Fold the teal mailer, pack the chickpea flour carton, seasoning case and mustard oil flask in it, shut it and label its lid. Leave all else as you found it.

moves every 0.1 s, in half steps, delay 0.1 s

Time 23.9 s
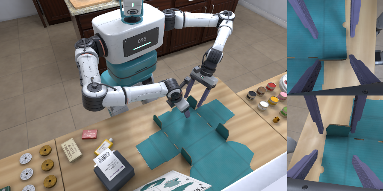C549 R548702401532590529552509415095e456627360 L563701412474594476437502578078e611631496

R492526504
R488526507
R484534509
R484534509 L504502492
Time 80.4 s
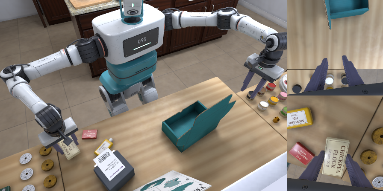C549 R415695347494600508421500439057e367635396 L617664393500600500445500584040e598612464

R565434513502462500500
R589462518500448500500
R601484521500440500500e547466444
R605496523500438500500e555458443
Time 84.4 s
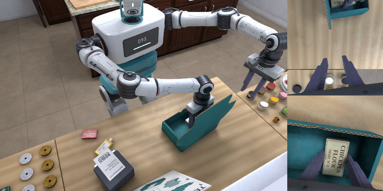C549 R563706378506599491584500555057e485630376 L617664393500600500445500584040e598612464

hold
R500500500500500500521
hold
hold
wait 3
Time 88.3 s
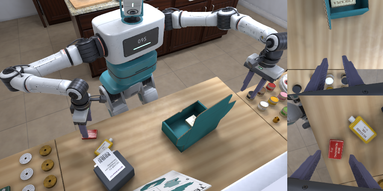C549 R433693368490599501499500400078e369634392 L617664393500600500445500584040e598612464

hold
R500500500
hold
hold
L500498500
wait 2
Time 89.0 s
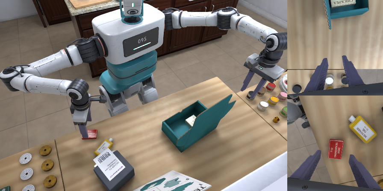C549 R433693368489599500499500400078e369634392 L617664393500600500445500584040e598611464

hold
R504522500500498500500
R506544502500494500500
R502550500
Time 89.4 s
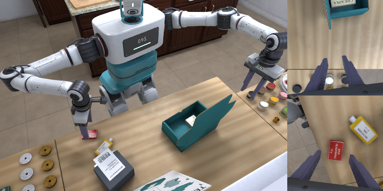C549 R433696368489599500501500400078e369634392 L617664393500600500445500584040e598611464

R498546500
R498538500
R498528500
hold
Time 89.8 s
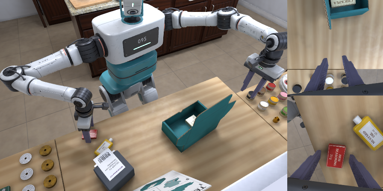C549 R433705368489599500502500400078e369634392 L617664393500600500445500584040e598611464

R498504500
R500500500
hold
R500500500500500500466
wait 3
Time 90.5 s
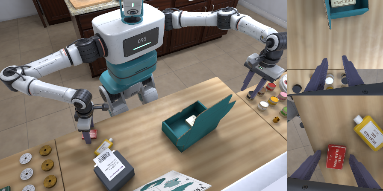C549 R433706368489599500502500400078e369634393 L617664393500600500445500584040e598611464

hold
hold
hold
hold
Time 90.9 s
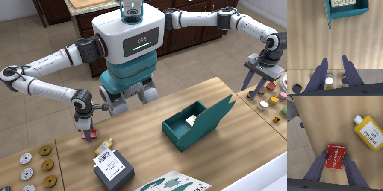C549 R433706368489599500502500400047e369634393 L617664393500600500445500584040e598611464

R502472500
R502440500
R500420500
R504414500500498500500
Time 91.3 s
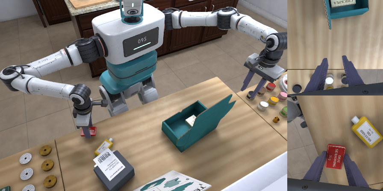C549 R433698368490599500502500400047e369634393 L617664393500600500445500584040e598611464

R526418501500486500500
R552430503500474502500
R578456506500464502500e562454429
R594482507502456500500e574446428
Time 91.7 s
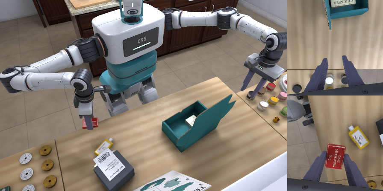C549 R441681369489599498516499401047e374630386 L617664393500600500445500584040e598611464

R600496507502452500500
R602500507500452498500
R605502509500452498500
R605500509500452498500
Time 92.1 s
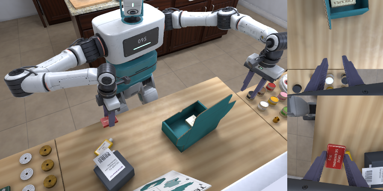C549 R463680370490599495549500413047e392619371 L617664393500600500445500584040e598611464

R605500509500452498500
R604500507500452498500e597478471
R604500507502450498500e595480479
R602502507502450498500e593488485
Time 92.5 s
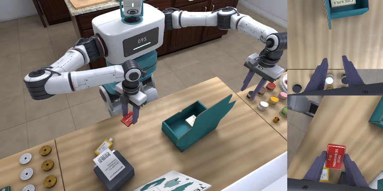C549 R486680372492599492577501437047e415613362 L617664393500600500445500584040e598611464

R602502507500452498500e592494491
R602500507498452498500e592496497
R602500507500452498500e590500503
R602500507500452498500e584502508
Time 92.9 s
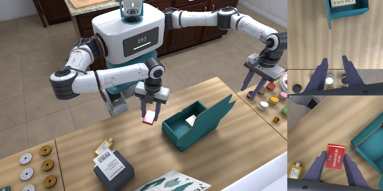C549 R508680374496599490595501469047e436611360 L617664393500600500445500584040e598611464

R602500507500452498500
R604498507500452498500
R604500507500452498500
R602500507500452498500
